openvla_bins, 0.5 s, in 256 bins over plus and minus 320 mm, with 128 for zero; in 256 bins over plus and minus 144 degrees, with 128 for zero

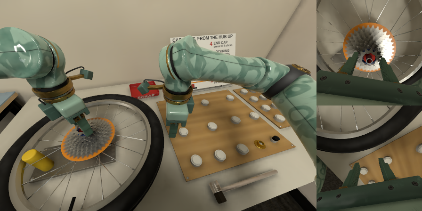R 43 67 373, -1 73 68, 3 -68 73, 48. L -231 63 356, -1 73 68, 81 41 -43, 55. Base. Head -14 43. Camera 443, 0 -73 -68

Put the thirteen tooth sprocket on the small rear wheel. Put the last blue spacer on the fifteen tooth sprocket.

128 128 128 128 128 128 110 128 130 129 128 128 128 109 128 128 128 128 128
